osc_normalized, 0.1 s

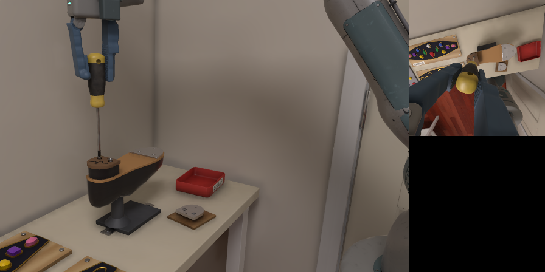R 615 167 330, -2 2 -100, -40 -92 -1, 31. Camera 50 686 438, 52 -80 -28, -83 -55 4

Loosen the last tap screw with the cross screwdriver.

[0.023, -0.002, 0.029, 0.001, 0.001, 0.278, 1.00]
